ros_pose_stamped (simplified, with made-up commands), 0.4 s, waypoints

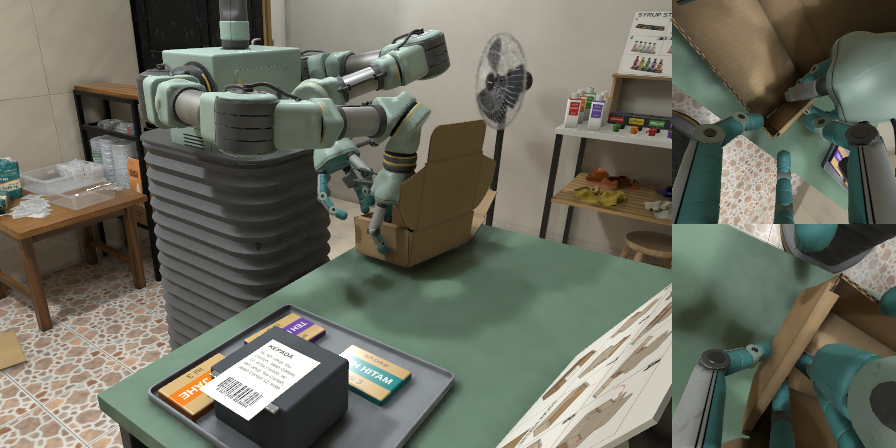R 503 -77 48, -4 -2 -100, 16 99 -2, 8, tips 0 -24 145, 5 -2 148, -6 -2 148. L 420 -71 104, 61 -15 -78, 77 -13 63, 53, tips 0 35 147, 30 -17 146, -29 -17 146. Base. Camera 958 -859 454, -56 74 -38, 80 60 1
right_pose: {position: {x: 0.5032, y: -0.0770, z: 0.0479}, orientation: {x: -0.080, y: -0.997, z: 0.010, w: 0.020}}
right_gripper: {position: 0.0076}
right_thumb: {thumb_x: 0.0000, thumb_y: -0.0239, thumb_z: 0.1451}
right_index: {index_x: 0.0050, index_y: -0.0022, index_z: 0.1481}
right_middle: {middle_x: -0.0055, middle_y: -0.0020, middle_z: 0.1478}
left_pose: {position: {x: 0.4204, y: -0.0712, z: 0.1037}, orientation: {x: 0.723, y: 0.604, z: 0.199, w: 0.269}}
left_gripper: {position: 0.0526}
left_thumb: {thumb_x: 0.0000, thumb_y: 0.0348, thumb_z: 0.1469}
left_index: {index_x: 0.0302, index_y: -0.0171, index_z: 0.1462}
left_middle: {middle_x: -0.0288, middle_y: -0.0169, middle_z: 0.1464}
base: {forward: 0.0000, left: 0.0000, turn_left: 0.000}

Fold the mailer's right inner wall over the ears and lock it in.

right_pose: {position: {x: 0.5034, y: -0.0777, z: 0.0464}, orientation: {x: -0.080, y: -0.997, z: 0.006, w: 0.018}}
right_gripper: {position: 0.0150}
right_thumb: {thumb_x: 0.0000, thumb_y: -0.0200, thumb_z: 0.1431}
right_index: {index_x: -0.0121, index_y: -0.0065, index_z: 0.1384}
right_middle: {middle_x: 0.0106, middle_y: -0.0062, middle_z: 0.1380}
left_pose: {position: {x: 0.4145, y: -0.0646, z: 0.1080}, orientation: {x: 0.723, y: 0.604, z: 0.199, w: 0.269}}
left_gripper: {position: 0.0573}
left_thumb: {thumb_x: 0.0000, thumb_y: 0.0354, thumb_z: 0.1470}
left_index: {index_x: 0.0336, index_y: -0.0193, index_z: 0.1469}
left_middle: {middle_x: -0.0303, middle_y: -0.0181, middle_z: 0.1468}
base: {forward: -0.0001, left: -0.0002, turn_left: 0.000}
